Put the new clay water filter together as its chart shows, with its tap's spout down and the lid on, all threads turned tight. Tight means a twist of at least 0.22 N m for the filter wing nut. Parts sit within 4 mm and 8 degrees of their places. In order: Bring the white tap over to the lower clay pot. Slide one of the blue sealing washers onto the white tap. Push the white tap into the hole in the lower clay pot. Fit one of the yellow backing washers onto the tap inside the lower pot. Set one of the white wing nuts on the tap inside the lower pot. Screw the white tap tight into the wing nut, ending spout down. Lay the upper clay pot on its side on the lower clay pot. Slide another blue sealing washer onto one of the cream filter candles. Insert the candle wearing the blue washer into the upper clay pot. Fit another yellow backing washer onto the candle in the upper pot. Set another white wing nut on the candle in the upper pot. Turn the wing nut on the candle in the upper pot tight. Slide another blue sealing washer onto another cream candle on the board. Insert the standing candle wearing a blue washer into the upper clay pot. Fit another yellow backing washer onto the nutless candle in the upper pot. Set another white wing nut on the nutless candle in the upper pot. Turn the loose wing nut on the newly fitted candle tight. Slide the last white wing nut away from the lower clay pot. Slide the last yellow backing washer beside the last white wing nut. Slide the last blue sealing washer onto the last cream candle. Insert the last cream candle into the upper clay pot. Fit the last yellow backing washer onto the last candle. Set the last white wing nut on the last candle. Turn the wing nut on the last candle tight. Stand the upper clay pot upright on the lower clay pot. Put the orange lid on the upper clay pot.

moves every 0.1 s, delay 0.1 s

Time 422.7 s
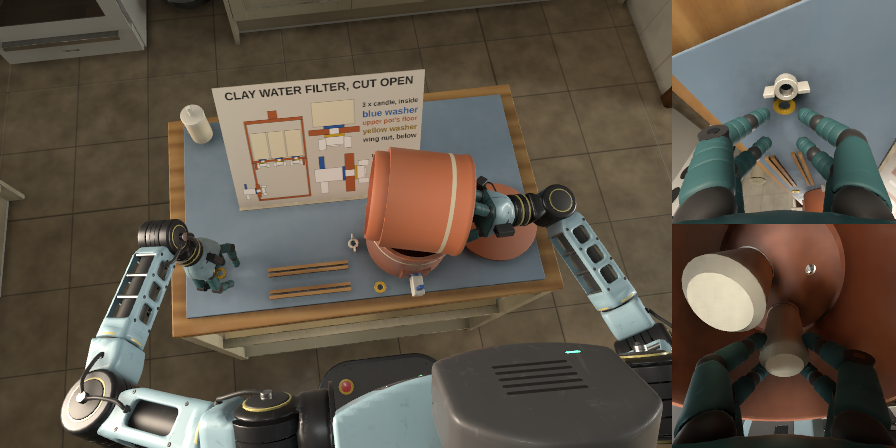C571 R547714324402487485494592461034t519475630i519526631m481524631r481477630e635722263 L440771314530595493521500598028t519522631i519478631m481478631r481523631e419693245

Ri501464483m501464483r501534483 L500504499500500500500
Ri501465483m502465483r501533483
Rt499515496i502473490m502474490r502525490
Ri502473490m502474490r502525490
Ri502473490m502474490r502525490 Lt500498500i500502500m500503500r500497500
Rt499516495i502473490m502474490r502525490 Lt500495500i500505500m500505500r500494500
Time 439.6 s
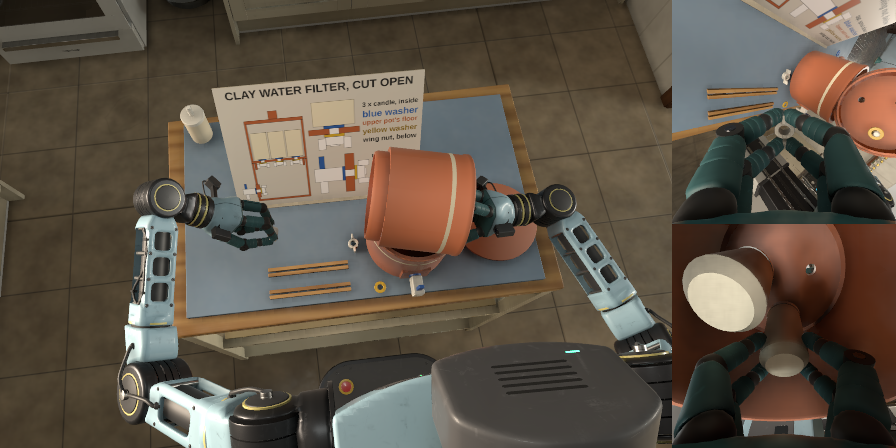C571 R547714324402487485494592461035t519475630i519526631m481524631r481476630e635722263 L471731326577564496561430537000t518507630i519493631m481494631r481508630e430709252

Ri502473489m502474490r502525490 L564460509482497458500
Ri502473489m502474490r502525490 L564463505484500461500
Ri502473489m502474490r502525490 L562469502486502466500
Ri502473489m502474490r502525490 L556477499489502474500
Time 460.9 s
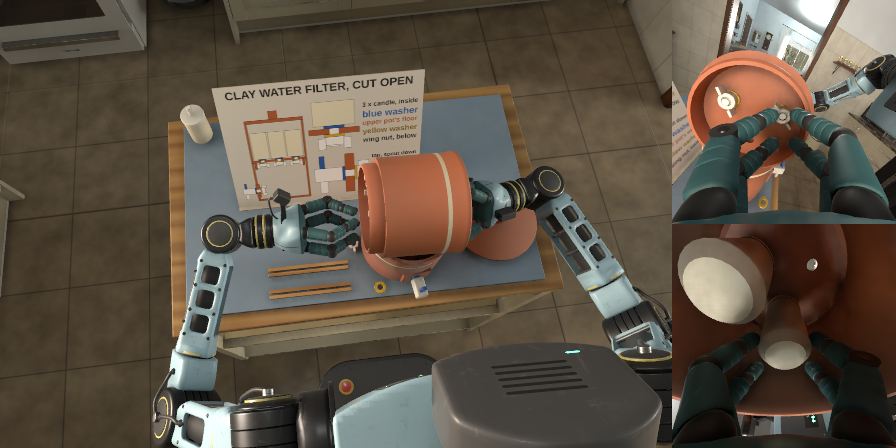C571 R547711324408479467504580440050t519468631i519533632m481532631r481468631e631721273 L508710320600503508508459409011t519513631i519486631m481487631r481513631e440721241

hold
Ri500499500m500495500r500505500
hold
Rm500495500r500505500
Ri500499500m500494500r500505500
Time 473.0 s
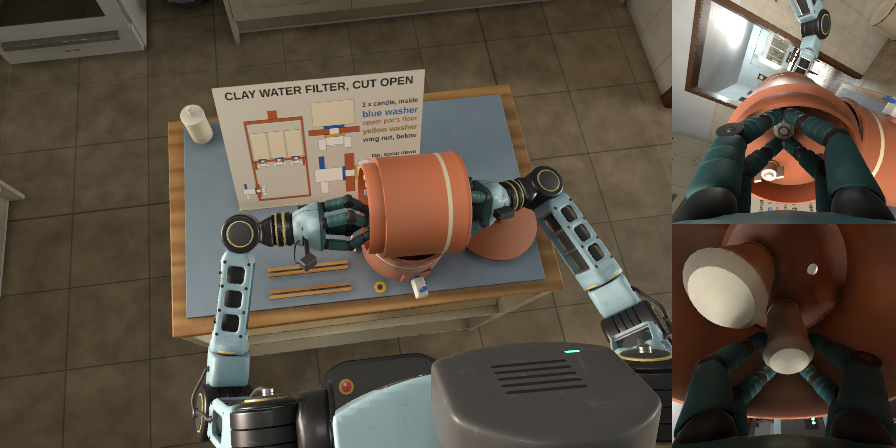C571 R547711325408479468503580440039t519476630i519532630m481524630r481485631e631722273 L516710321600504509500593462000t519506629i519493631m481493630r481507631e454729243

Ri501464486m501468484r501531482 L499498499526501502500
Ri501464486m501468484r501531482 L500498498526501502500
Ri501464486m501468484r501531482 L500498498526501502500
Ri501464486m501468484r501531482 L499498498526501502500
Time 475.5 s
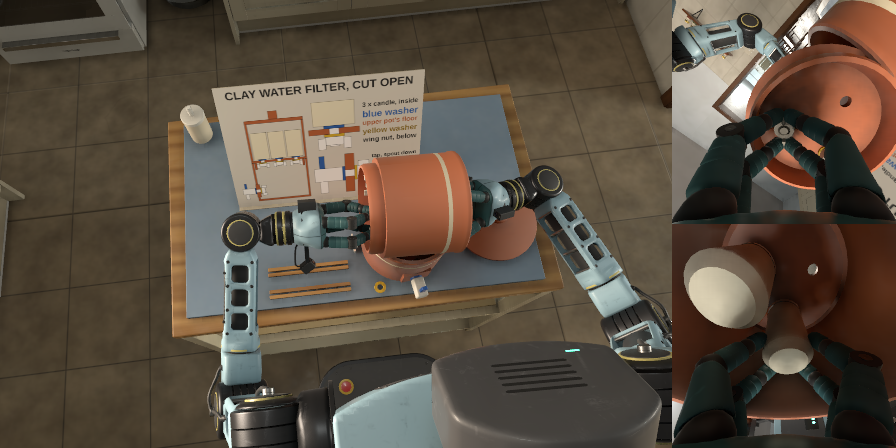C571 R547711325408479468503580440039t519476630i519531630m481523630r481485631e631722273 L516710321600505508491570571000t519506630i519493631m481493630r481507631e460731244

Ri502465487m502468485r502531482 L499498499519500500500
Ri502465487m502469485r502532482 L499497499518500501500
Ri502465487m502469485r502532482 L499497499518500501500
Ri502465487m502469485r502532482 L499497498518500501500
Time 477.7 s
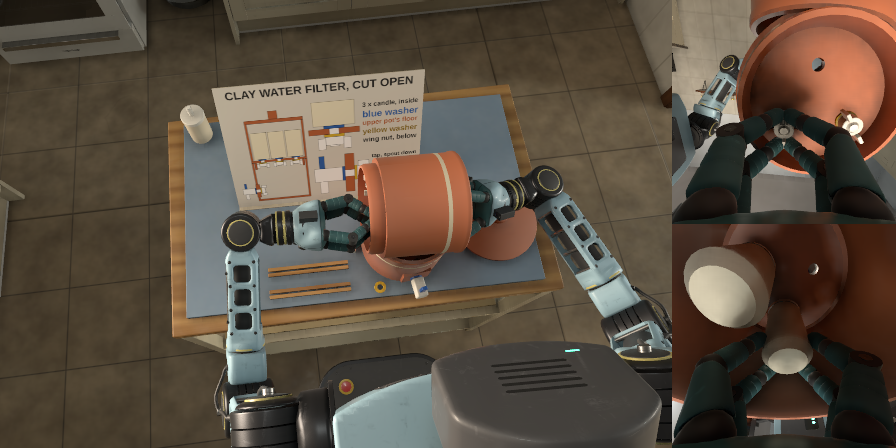C571 R547711325408479468503580440039t519476630i519531630m481523630r481484631e631722273 L516710321599506508491508599000t519506629i519493631m481493630r481507631e463732244

Ri502466487m502469485r502532481 Lt500483491i500533475
Ri502466487m502469485r502532481
Ri502466487m502469485r502532481
Ri502466487m502469485r502532481 Lt500488494i500525484m500523486r500475484
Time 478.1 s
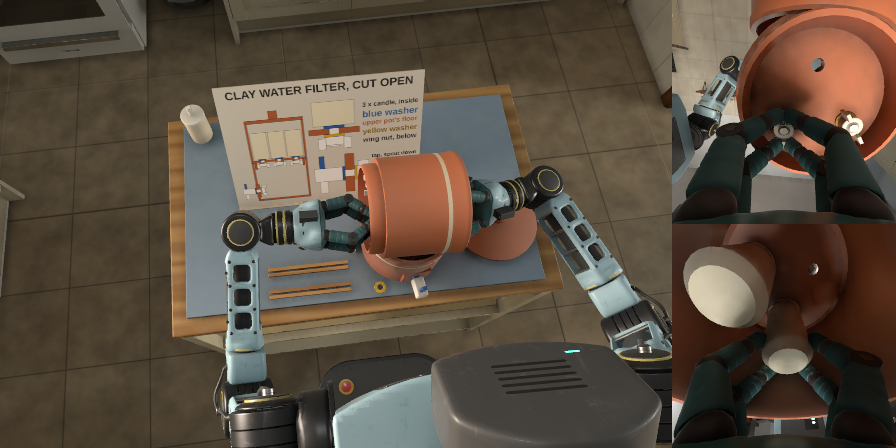C571 R547711325408479468503580440039t519476630i519531630m481523630r481484631e631722273 L516710321599507508491509599000t519507630i519492631m481492631r481507631e463732245

Ri502466487m502469485r502532481 Lt500496499i500508497m500507497r500492497
Ri502466488m502469485r502532481 Lt500501500i500499500m500499500r500501500
Ri502466488m502469485r502532481 Lt500503500i500497500m500497500r500503500
Ri502466488m502469485r502532481 Lm500497499r500503499
Ri502466487m502469485r502532481 Li500498499
Ri502466488m502469485r502532481 Lm500498500
Ri502466488m502469485r502532481
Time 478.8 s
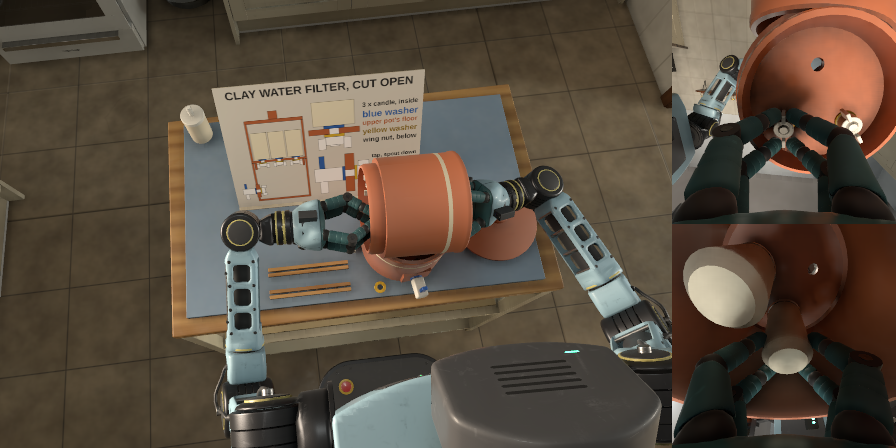C571 R547711325408479468503580440039t519476630i519531630m481523630r481484631e631722273 L516710321599506508491508599005t519510630i519489630m481490630r481511631e463732245

Ri502466488m502469485r502532481 L499499498500500499500
Ri502466488m502469485r502532481 L491498497500500497500m500498501
Ri502466488m502469485r502532481 L485497496496500497500
Ri502466488m502469485r502532481 L485498497476499496500
Ri502466488m502469485r502532481 L491498498455498495500r500502500
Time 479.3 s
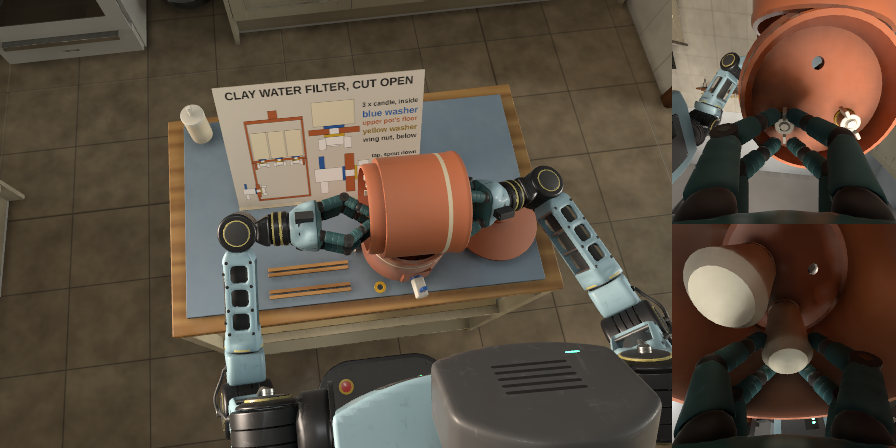C571 R547711324408479468503580440039t519476630i519531630m481523630r481484631e631722273 L514709321600504508492509599005t519510630i519489630m481489630r481511631e463732244

Ri502466488m502469485r502532481 L497499499438497495500t500502501i500499501
Ri502466488m502469485r502532481 L500499499431497494500m500499500
Ri502466488m502469485r502532481 L501500499429498494500t500503501i500499501
Ri502466488m502469485r502532481 L501500499429498493500i500499500m500499500
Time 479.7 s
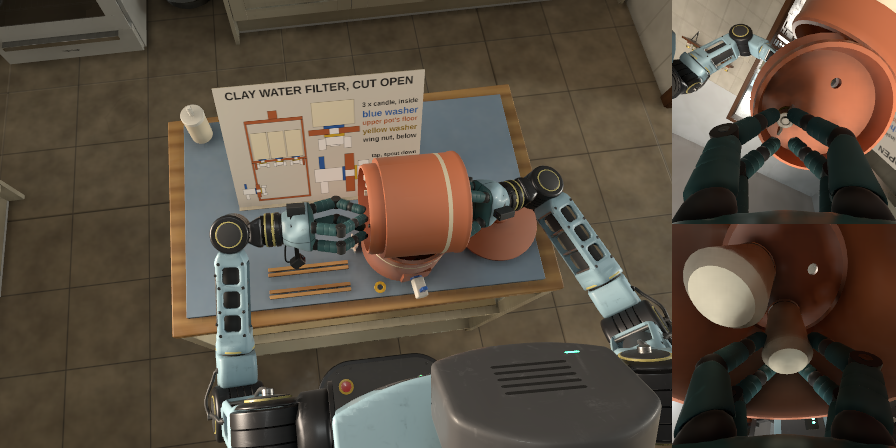C571 R547711324408479468503580440039t519476630i519531630m481523630r481484631e631722273 L511709321600504509491562578008t519511630i519488631m481488631r481513631e459731243

Ri502466488m502469485r502532481 L500500499429498494500
Ri502466488m502469485r502532481 L500500499428497494500
Ri502466488m502469485r502533481 L500499499428497494500m500499500
Ri502466488m502469485r502533481 L500499499428497494500
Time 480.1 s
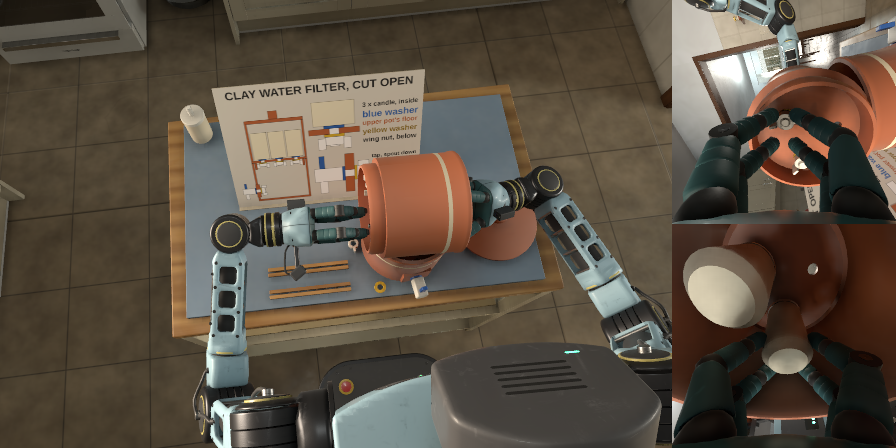C571 R547711325408479468503580440039t519476630i519531630m481523630r481484631e631722273 L511709321600504508496599511010t519513631i519487631m481487631r481513631e454729243

Ri502466488m502469485r502533481 L501499499429498493500
Ri502466488m502469485r502533481 L500500499429498493500
Ri502466488m502469485r502533481 L500500499428497493500
Ri502466488m502469485r502533481 L500500499428497494500
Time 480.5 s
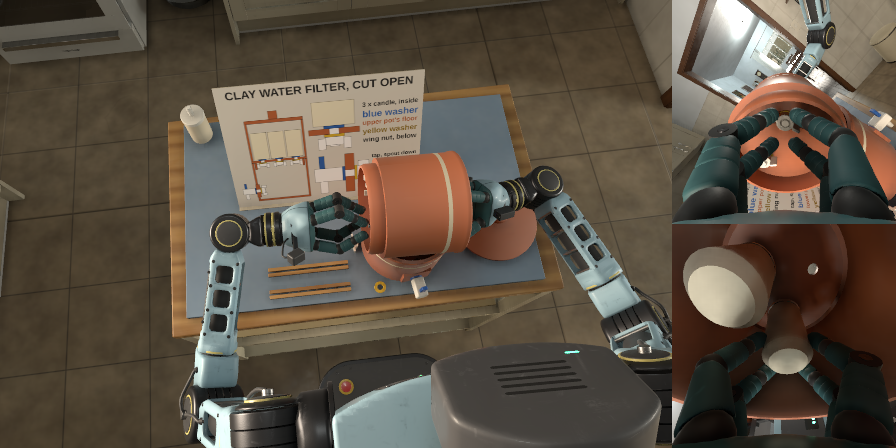C571 R547711325408479468503580440039t519476630i519531630m481523630r481484631e631722273 L511709321600503508502577436010t519513631i519487631m481487631r481513631e449726243

Ri502466488m502469485r502533480 L501499499428497494500
Ri502466488m502469485r502533480 L501499499434498494500e480486502
Ri502466488m502469485r502533480 L502499499
Ri502466488m502469485r502533480 L504500499480499498500
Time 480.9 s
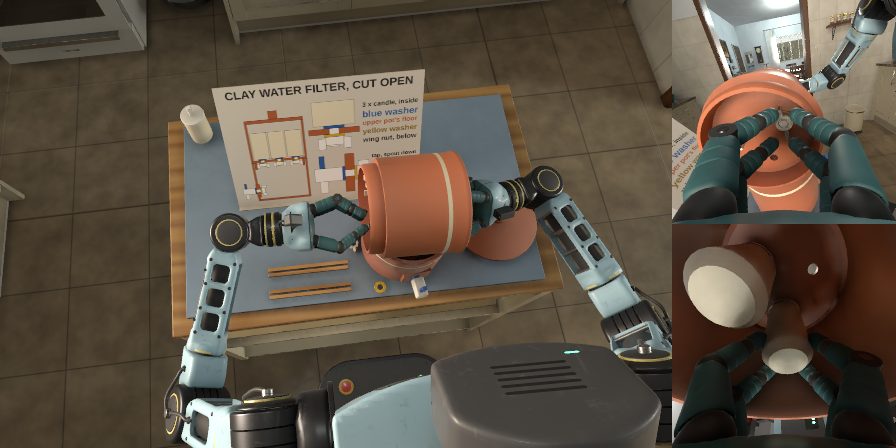C571 R547711325408479468503580440039t519476630i519531630m481523630r481484631e631722273 L511709321600503508508509401010t519513631i519487631m481487631r481513631e443723243

Ri502466488m502469485r502533480 L507500499
Ri502466488m502469485r502533480 L511500499501500500500
Ri502466488m502469485r502533480 L511500500
Ri502466488m502469485r502533480 L510500500
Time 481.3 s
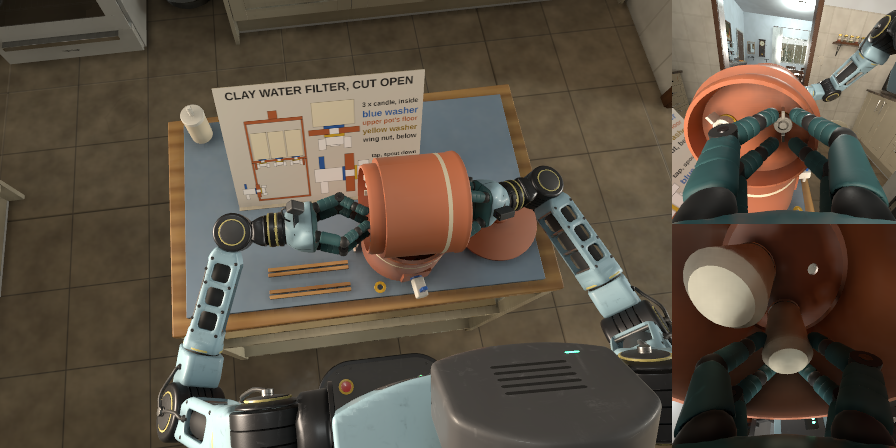C571 R547711324408479468503580440039t519476630i519531630m481523630r481484631e631722273 L513709321600503508508491401010t519513631i519487631m481487631r481513631e441722243

Ri502466488m502469485r502533480
Ri502466488m502469485r502532481
Ri502466488m502469485r502532481 Lt500502501
Ri502466488m502469485r502533480 Lt499503501
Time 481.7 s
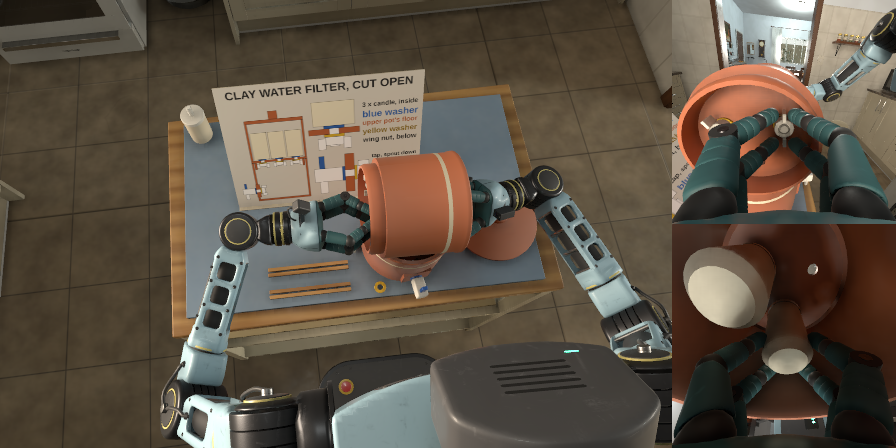C571 R547711325408479468503580440039t519476630i519531630m481523630r481484631e631722273 L515709321600503508508492401009t518512630i519487631m481487631r481513631e442722244

Ri502466488m502469485r502533480
Ri502466488m502469485r502533480 Lt500502501
Ri503466488m502469485r502532480 L502499498t500497501i500504500m500504500r500496500
Ri503466488m502469485r502532480
Ri503466488m502469485r502533480 Lt500496500i500504500m500504500
Ri503466488m502469485r502533480 Lt501495500i500504500m500504500r500496500
Ri503466488m502469485r502533480 Lt501500500i500499500m500504500
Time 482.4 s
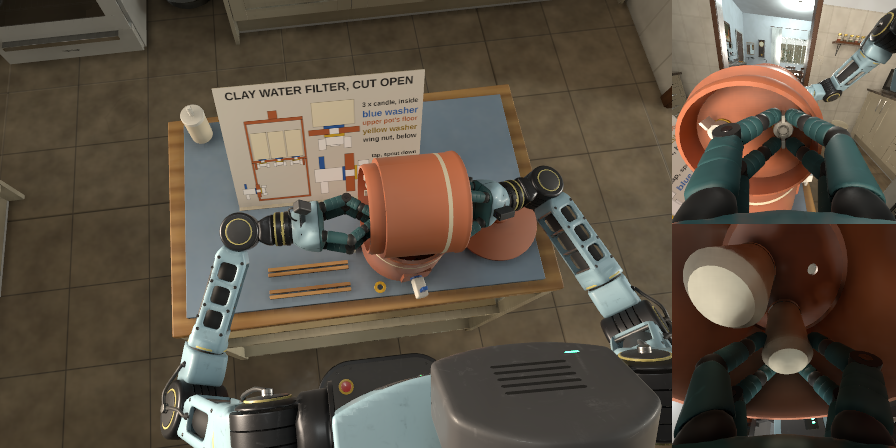C571 R547711324408479468503580440039t519476630i519531630m481523630r481484631e631722273 L515709321600503508508492401002t518508631i519490631m481490631r481509631e442722244

Ri503466488m502469485r502533480 Li500499500m500499500r500496500
Ri503466488m502469485r502533480 Lt500493497i500510496m500509496r500492497
Ri503466488m503469485r502533480 Lt500484492i500523488m500522488r500480488
Ri503466488m503469485r502533480 Lt500478487i500533479m500533479r500470479
Ri503466488m503469485r502533480 Lt500478486i500533477m500533477r500469477
Ri503466488m503469485r502533480 L500499499505500501500r500470479
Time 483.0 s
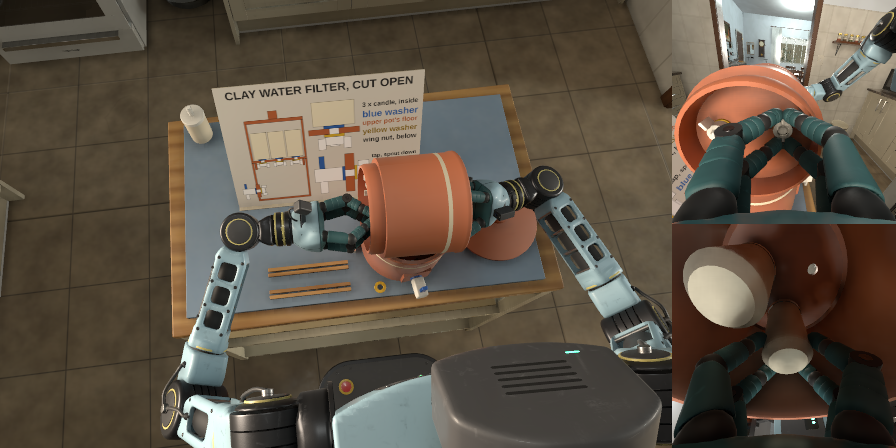C571 R547711324408479468503580439039t519476630i519531630m481523630r481484631e631722273 L516709321600503508508492401000t519506630i519492631m481492631r481506630e442722244

Ri503466488m503469485r502533480 L500499499512500501500i500532478
Ri503466488m503469485r502532480 L500499499519501502500r500470478
Ri503466488m503469485r503532480 L500499499524501502500t500479487
Ri503466488m503469485r503532480 L500499499526501502500
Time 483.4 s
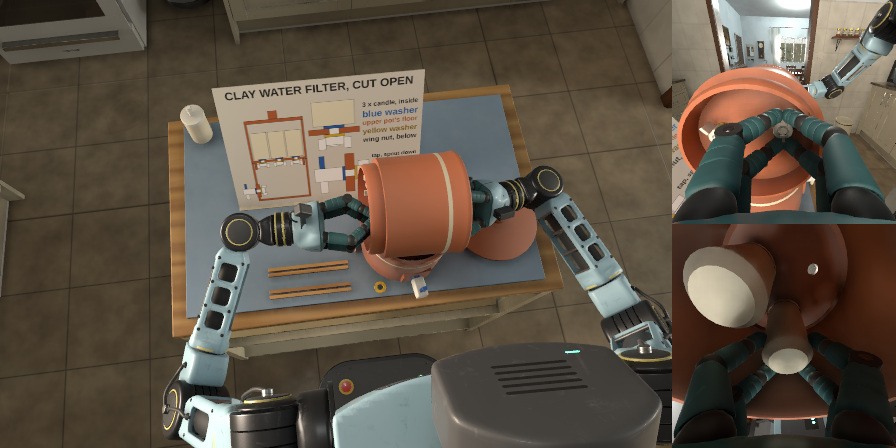C571 R547711324408479468503580440039t519476630i519531630m481523630r481484631e631722273 L516709321600503508508502400000t519505630i519492631m481493630r481506630e443723243

Ri503466488m503469485r503532480 L500499499526501502500
Ri503466488m503469485r503532480 L500499499526501502500
Ri503466488m503469485r503532480 L500499499526501502500
Ri503466488m503469485r503532480 L500499500526501502500
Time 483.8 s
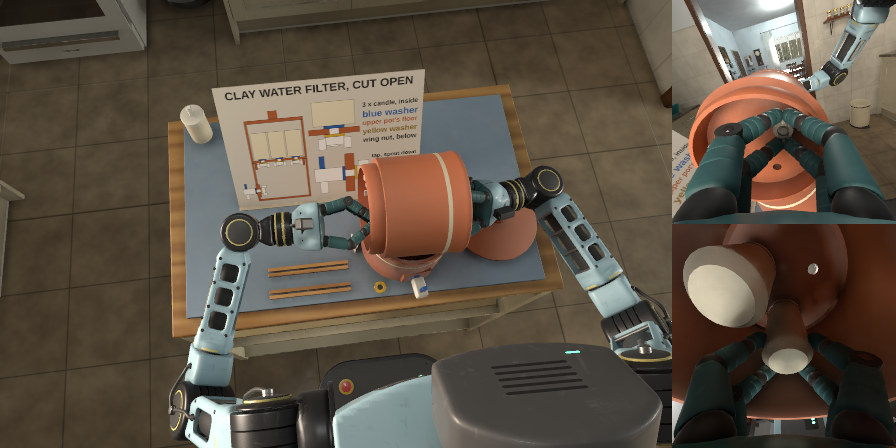C571 R547711324408479468503580440039t519476630i519531630m481523630r481484631e631722273 L516709321600503508507529405000t519505630i519492631m481493630r481507630e445724243

Ri503466488m503469485r503533480 L500499500526501502500
Ri503466488m503469485r503533480 L500499499526501502500m500530479
Ri503466488m503469485r503533480 L500499499526501502500
Ri503466488m503469485r503533480 L500499499526500502500
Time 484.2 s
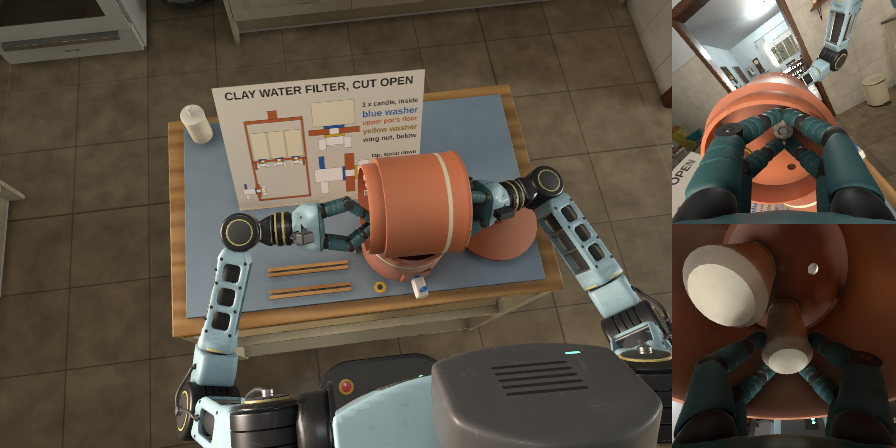C571 R547711324408479468503580440039t519476630i519531630m481523630r481484631e631722273 L516709321600503508505555417000t519505630i519492631m481494630r481507630e448726243

Ri503466488m503469485r503533480 L500499500526501502500t499479488r500468477
Ri503466488m503469485r503533480 L500498500526501502500
Ri503466488m503469485r503533480 L500498500526501503500
Ri503466488m503469485r503533480 L500498500526500502500
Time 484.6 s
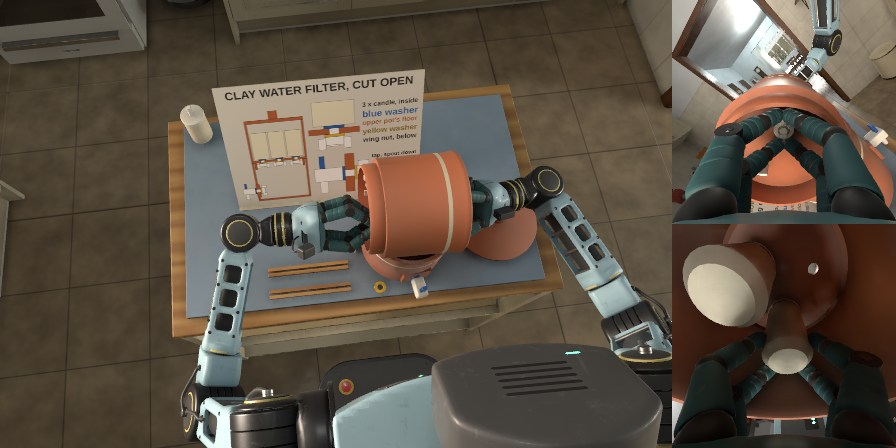C571 R547711324408479468503580440039t519476630i519531630m481523630r481484631e631722273 L516710321600503508503577436000t518505630i519492631m481494630r481507630e450727243

Ri503466488m503469485r503533480 L500498500526500502500
Ri503466488m503469485r503533480 L500498500526501502500
Ri503466488m503469485r503533480 L500498500526501502500
Ri503466488m503469485r503533480 L500498500526501502500
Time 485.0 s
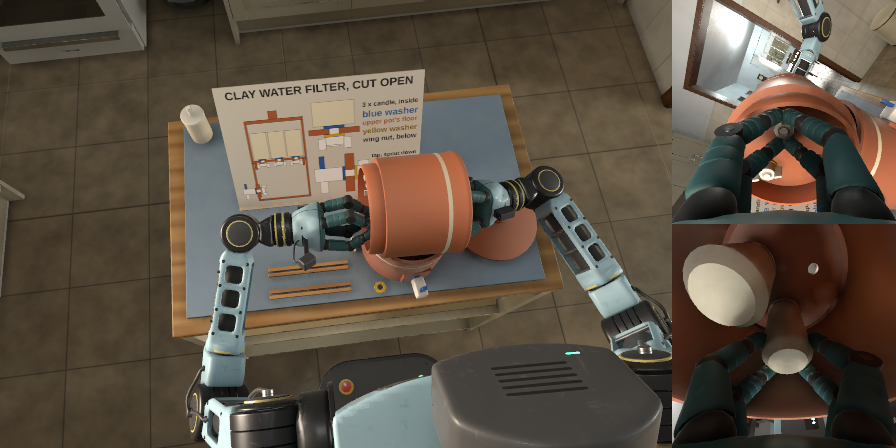C571 R547711324408479468503580440039t519476630i519531630m481523630r481484631e631722273 L516710321600503508500591460000t518505630i519492631m481494630r481507630e452728243

Ri503466488m503469485r503533480 L500498500526500502500
Ri503466488m503469485r503533480 L500498500526500502500
Ri503466488m503469485r503533480 L500498500526500502500
Rt498522492i503466488m503469485r503533480 L500498500523500502500
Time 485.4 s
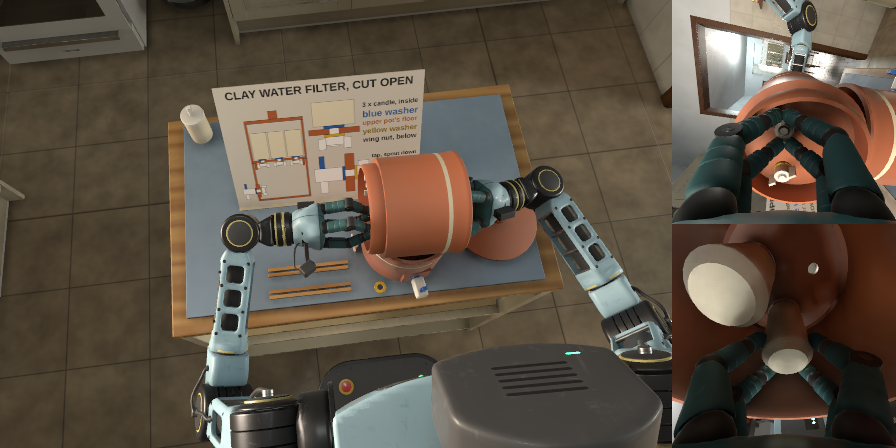C571 R547711324408479468503580440039t519476630i519531630m481523630r481484631e631722273 L516710321600503508498599487000t518505630i519492631m481494630r481508631e454729243

Ri503466488m503469485r503533480 L500498500518500502500
Ri503466488m503469485r503533480 L500497500514500501500
Ri503466488m503469485r503533480 L500497500511500501500
Ri503466488m503469485r503533480 L500497500510500500500
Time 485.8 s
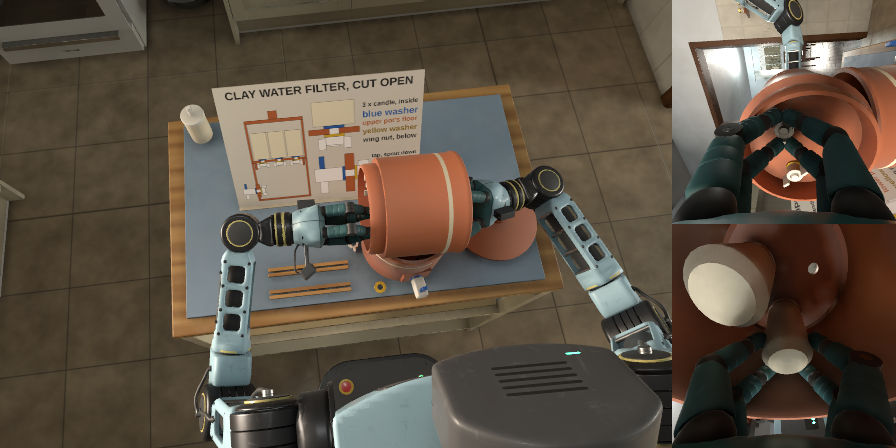C571 R547711324408479468503580440039t519476630i519531630m481523630r481484631e631721273 L516710321600504508496600508000t518505630i519492631m481494630r481508631e455729243

Ri503466488m503469485r503533480 L500497500509500500500
Ri503466488m503469485r503533480 L500498500512500500500
Ri503466488m503469485r503533480 L500498500517500501500
Ri503466488m503469485r503533480 L500497500522500501500
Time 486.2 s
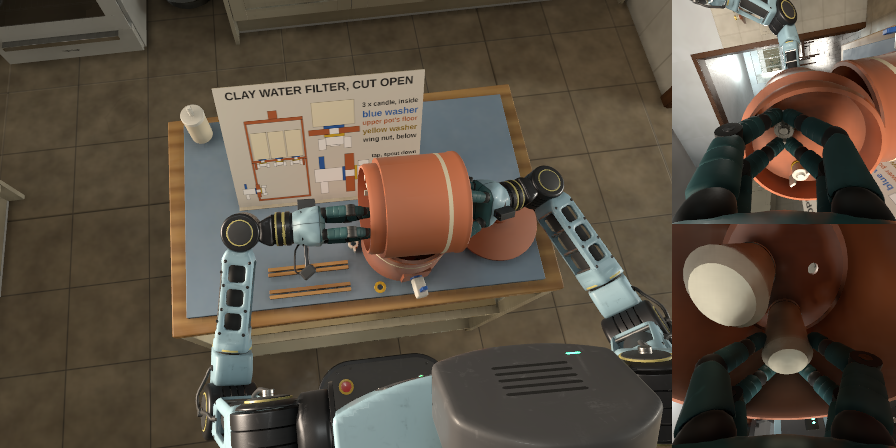C571 R547711324408479468503580440039t519476630i519531630m481523630r481484631e631721273 L516710321600504507495598519000t518505630i519492631m481494630r481508631e456729244

Ri503466488m503469485r503533480 L500497500525500502500t500480488r500467475
Ri503466488m503469485r503533480 L500497500526500502500
Ri503466488m503469485r503533480 L500497500527500502500
Ri503466488m503469485r503533480 L500497500527500501500
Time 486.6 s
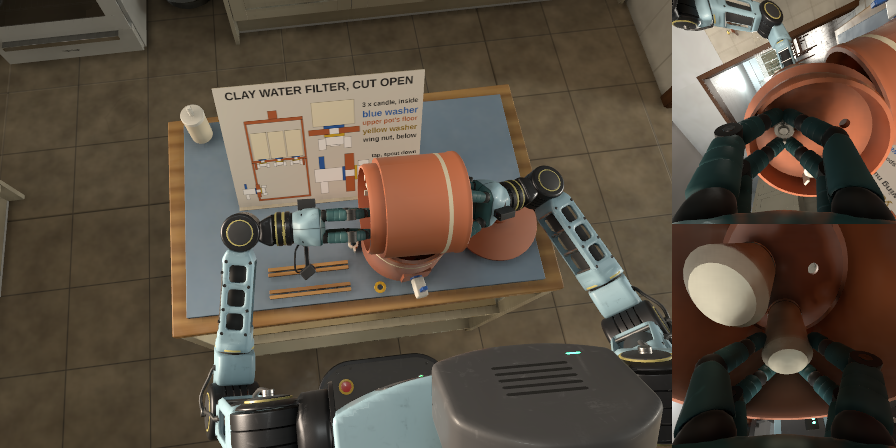C571 R547711324408479468503580440039t519476630i519531630m481523630r481484631e631721273 L516710321600504507493590542000t519505630i519492631m481494630r481508631e457730244

Ri503466488m503469485r503533480 L500497500527500501500
Ri503466488m503469485r503533480 L500497500526500501500
Ri503466488m503469485r503533480 L500497499526500501500
Ri503466488m503469485r503533480 L500497499526500501500
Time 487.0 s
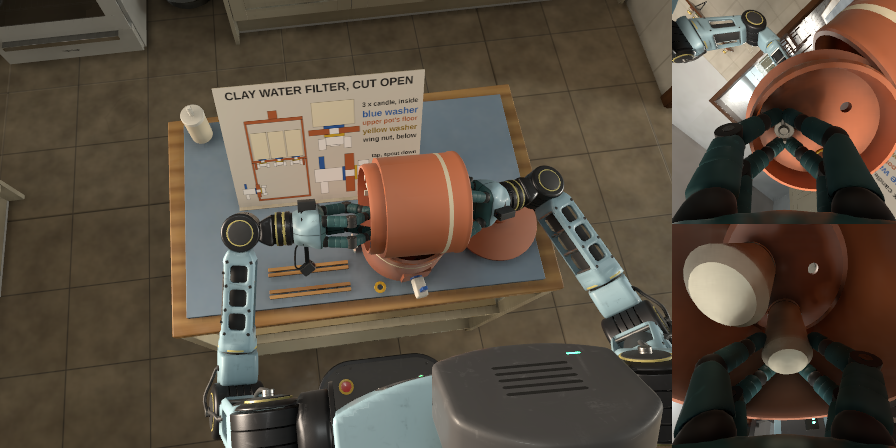C571 R547711324408479468503580440039t519476630i519531630m481523630r481484631e631721273 L516710321600504507492575566000t519505630i519492631m481494630r481508631e459731244

Ri503466488m503469485r503533480 L500497499527500501500
Ri503466488m503469485r503533480 L500497500527500501500
Ri503466488m503469485r503533479 L499497500527500501500
Ri503466488m503469485r503533479 L499497500526500501500
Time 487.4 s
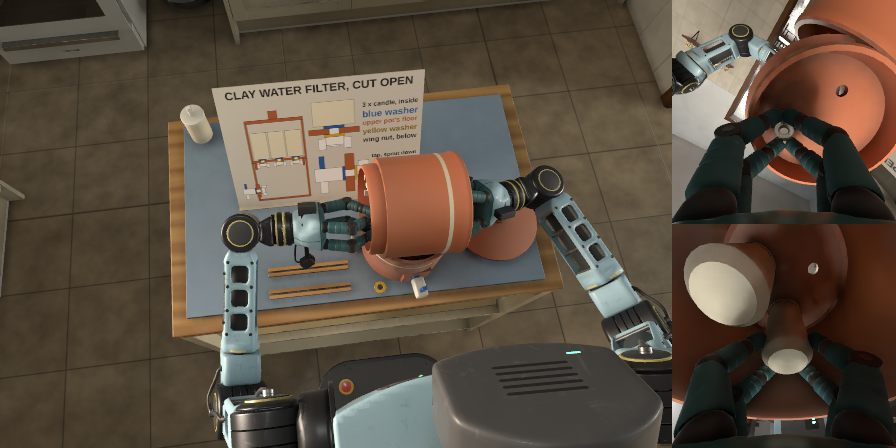C571 R547711324408479468503580440039t519476630i519531630m481523630r481484631e631721273 L516710321600504508491553584000t519505630i519492631m481494630r481508631e460731244

Ri503466488m503469485r503533479 L499497499526500501500t499481489i501533477m501529480r501466474
Ri503466488m503469485r503533479 L499497499521500501500
Ri503466488m503469485r503533479 L499497499514500500500
Ri503466488m503469485r503533479
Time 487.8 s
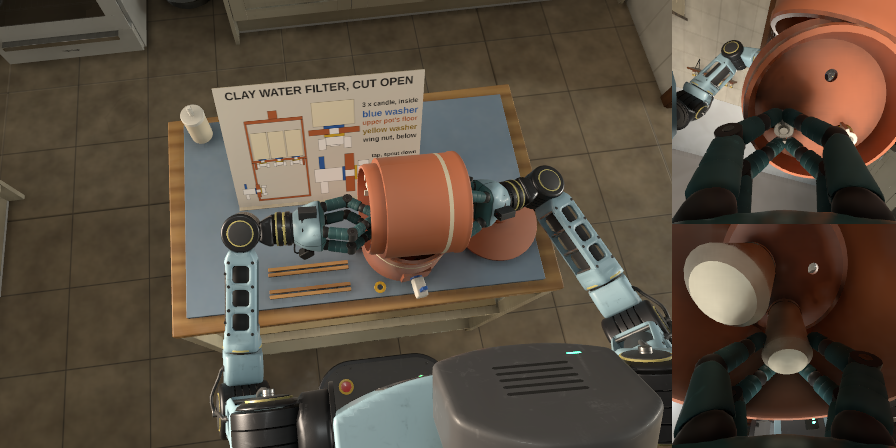C571 R547711324408479468503580440039t519476630i519531630m481523630r481484631e631721273 L516710321600505508491528596000t519505630i519492631m481494630r481508631e461731244

Ri503466488m503469485r503533479
Ri503466488m503469485r503533479
Ri503466488m503469485r503533479
Ri503466488m503469485r503533479 L500500499500500500500
Ri503466488m503469485r503533479
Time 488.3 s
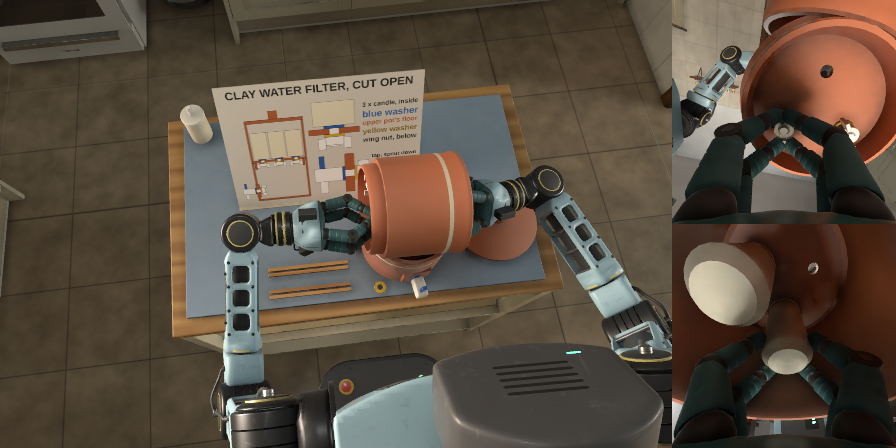C571 R547711324408479468503580440039t519476630i519531630m481523630r481484631e631721273 L516710321600505508491522597000t519505630i519492631m481494630r481508631e461731244

Ri503466488m503469485r503533479
Ri503466488m503469485r503533479
Ri503466488m503469485r503533479 Lt500485492i501528483m501525484r501471480
Ri503466488m503469485r503533479 L499498499501500498500t500494497i500511495m500510495r500488494
Ri503466488m503469485r503533479 L499497499501500497500t500501500i500499500m500499500r500501500
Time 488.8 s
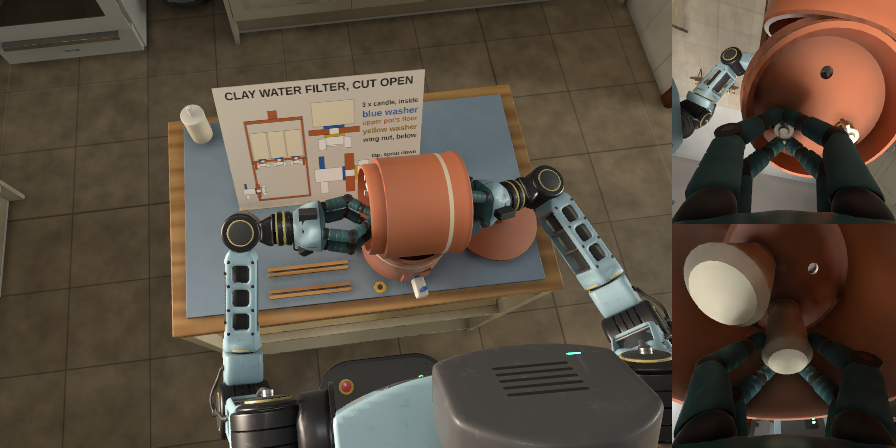C571 R547711324408479468503580440039t519475630i519531630m481523630r481484631e631721273 L516710321600506508491523597000t519505630i519491631m481494630r481508630e461731244

Ri503466488m503469485r503533479 Lt500503500i500497500m500497500r500503500
Ri503466489m503469485r503533479 Lt500504500i500496500m500496500r500503500
Ri503466489m503469485r503533479
Ri503466488m503469485r503533479 Li500499500
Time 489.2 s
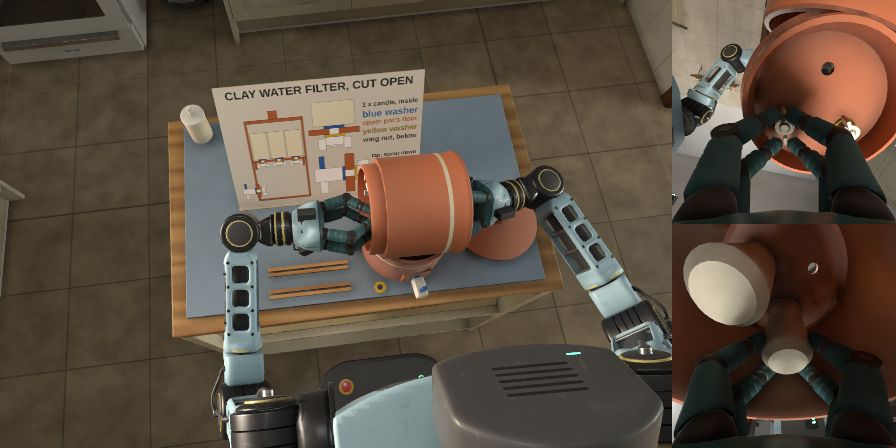C571 R547711324408479468503580440039t519476630i519531630m481523630r481484631e631721273 L516709321600504508492522597005t519509630i519488631m481490631r481512631e462731244

Ri503466488m503469485r503533479
Ri503466489m503469485r503533479 L499500500i500501500
Ri503466489m503469485r503533479 L493499499
Ri503466489m503469485r503533479 L485499498498499500500
Ri503466489m503469485r503533479 L485499498480499498500t500501500m500499500
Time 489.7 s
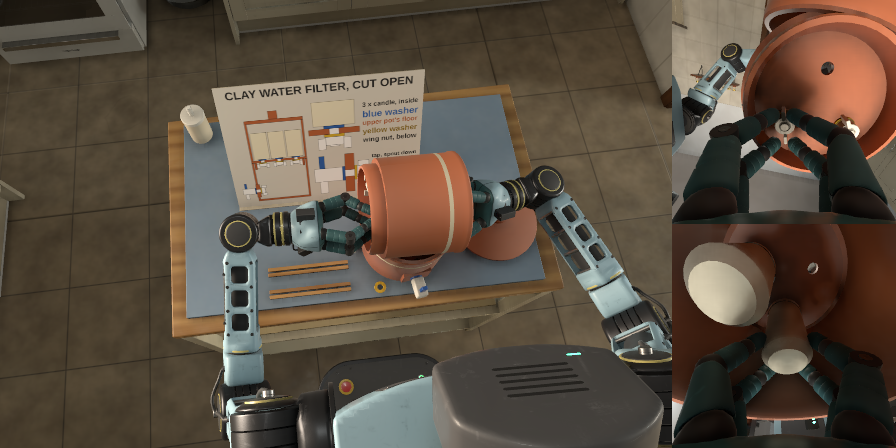C571 R547711324408479468503580440039t519476630i519531630m481523630r481484631e631721273 L515709321600503508492522597006t519510630i519488631m481489631r481512631e462731244

Ri503466489m503469485r503533479 L490500499457498496500t500502501i500499500m500498500r500501500
Ri503466489m503469485r503533479 L496500499439498494500t500502501
Ri503466489m503469485r502533479 L499500500430498494500t500502501
Ri503466489m503469485r502533479 L500499500427498494500
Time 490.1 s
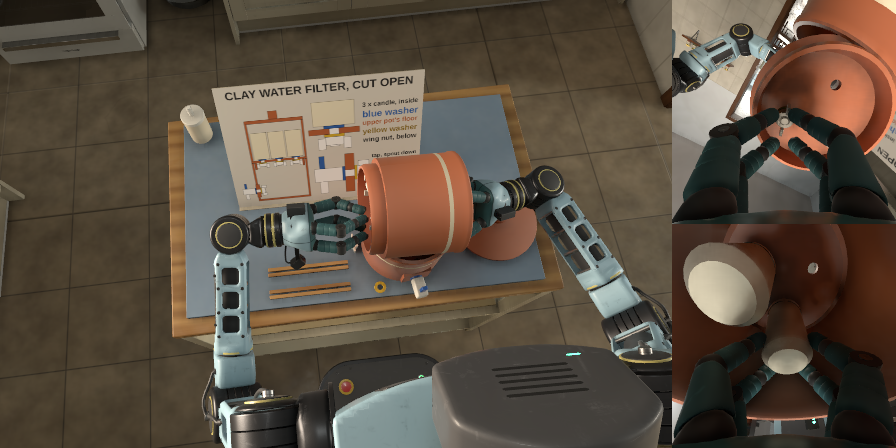C571 R547711324408479468503580440039t519476630i519531630m481523630r481484631e631721273 L511709321600503508491563577009t519512631i519487631m481487631r481513631e458730243

Ri503466489m503469485r502533479 L500499500426498494500
Ri503466489m503469485r502533479 L500500499426497494500
Ri503466489m503469485r502533479 L500500499427497494500
Ri503466489m503469485r502533479 L500500499427497493500
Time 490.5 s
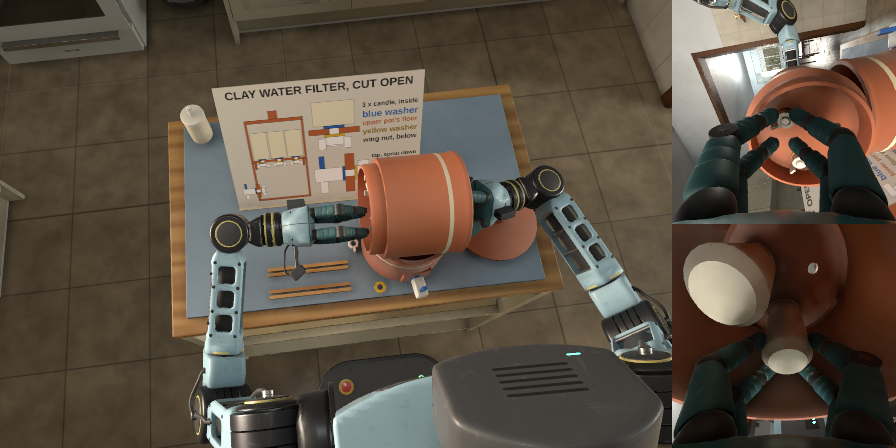C571 R547711324408479468503580440039t519476630i519531630m481523630r481484631e631721273 L511709321600504508496600507010t519513631i519487631m481487631r481513631e453728243

Ri503466489m503469485r502533479 L500500500427497493500
Ri503466489m503469485r502533479 L500500500426497493500
Ri503466489m503469485r502533479 L500500500426498493500
Ri503466489m503469485r502534479 L500500500426497493500e478486501
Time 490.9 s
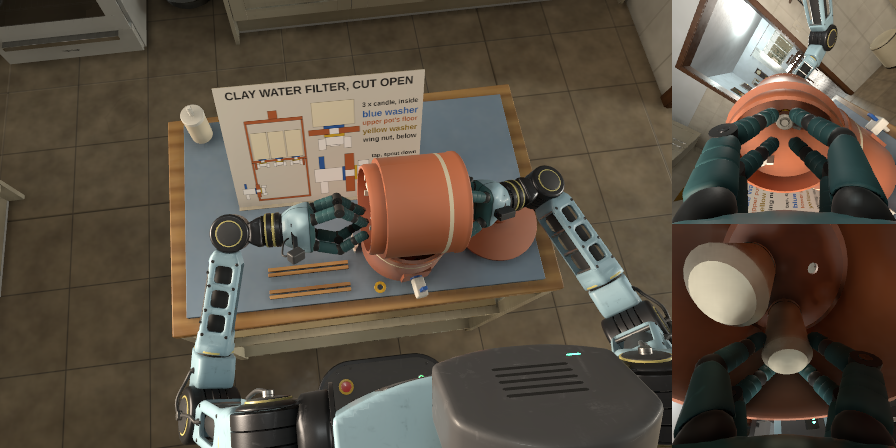C571 R547711324408479468503580440039t519476630i519531630m481523630r481484631e631721273 L511709321600503508503573432010t519513631i519487631m481487631r481513631e448726242

Ri503466489m503469485r502534479 L500499499426497493500
Ri503466489m503469485r502534479 L500500499426497494500
Ri503466489m503469485r502534479 L500500499429498494500
Ri503466489m503469485r502534479 L501500500450498496500
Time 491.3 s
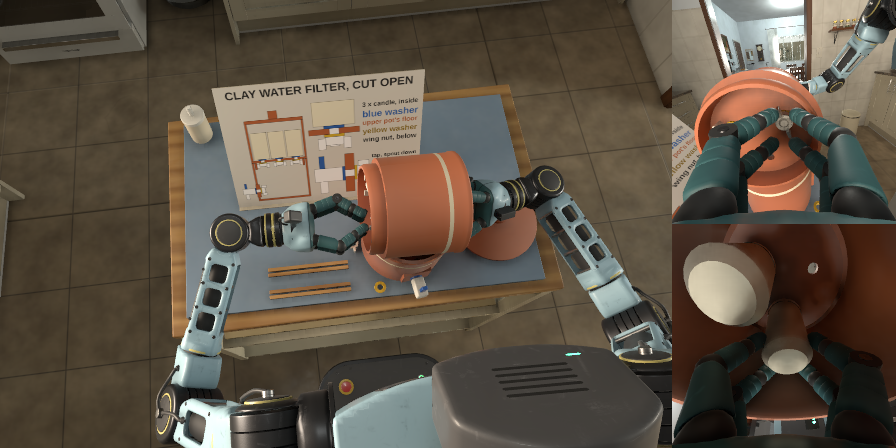C571 R547711324408479468503580440039t519476630i519531630m481523630r481484631e631721273 L511709321600504508508500400010t519513631i519487631m481487631r481513631e441721243

Ri503466489m503469485r502534479 L503500500475499498500
Ri503466489m503469485r502534479 L507500500
Ri503466489m503469485r502534479 L510500500501500500500
Ri503466489m502469485r502534479 L511500500
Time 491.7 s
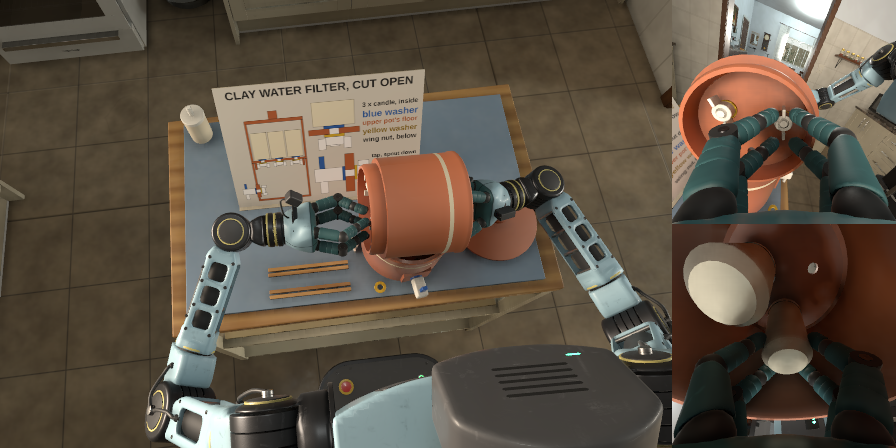C571 R547711324408479468503580440039t519476630i519531630m481523630r481484631e631721273 L513709321600504508509468406010t519513631i519487631m481487631r481513631e438719243

Ri503466489m502469485r502534479 L510500500
Ri503466489m502469485r502534479 L507500500
Ri503466489m502469485r502534479 L504500500
Ri503466489m502469485r502534479
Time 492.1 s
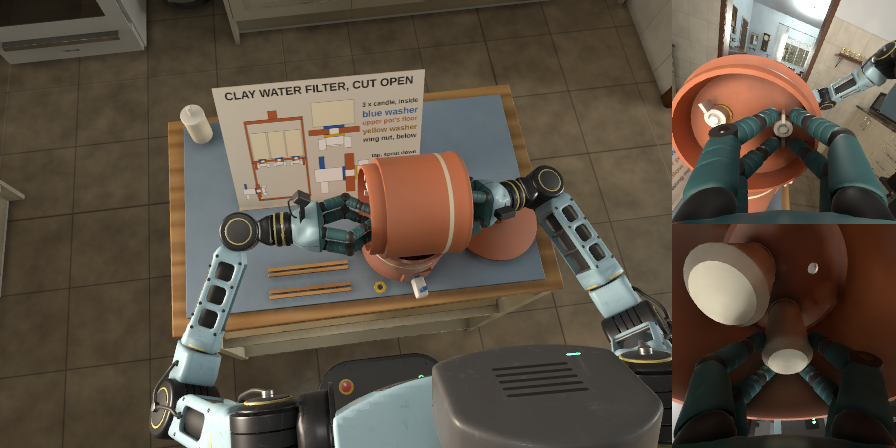C571 R547711324408479468503580440039t519476630i519531630m481523630r481484631e631721273 L515709321600504508509470405010t519513631i519487631m481487631r481513631e439720244

Ri503466489m502469485r502534479
Ri503466489m502469485r502534479 Lt500501500
Ri503466489m502469485r502534479
Ri503467489m502469485r502534479 Lt500495500i500504500m500504500r500495500
Ri503467489m502469485r502534479
Ri503466489m502469485r502534479 Lt500495500i500504500m500505500r500495500
Ri503466489m502469485r502534479 Lt500495500i500505500m500505500r500495500
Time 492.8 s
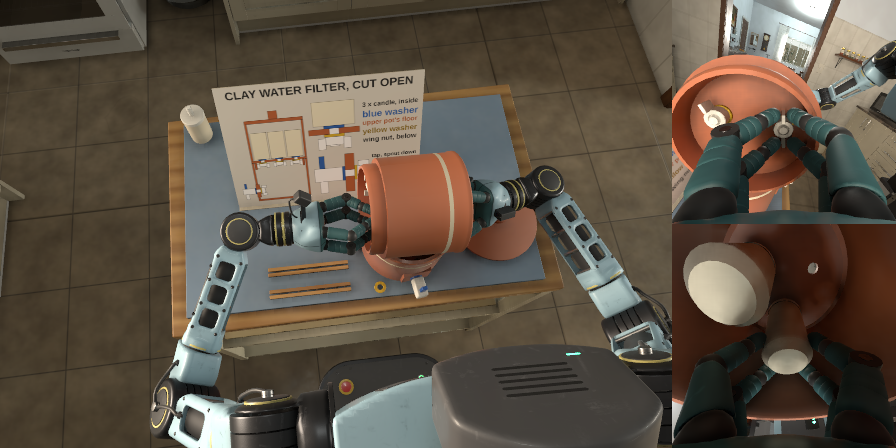C571 R547711324408479468503580440039t519476630i519531630m481523630r481484631e631721273 L516709321600504508509470405004t519509631i519489631m481489631r481510631e439720244

Ri503467489m502469485r502534479 L500500500503500500500t500499500i500501500m500501500r500497500
Ri503467489m502469485r502534479 L501500500511500501500t500492496i500512494m500512494r500488494
Ri503467489m502469485r502534479 L501500500518501501500t500483490i500525485m500525485r500476485
Ri503467489m502469485r502534479 L501499500523501502500t500478485i500533476m500532477r500467475
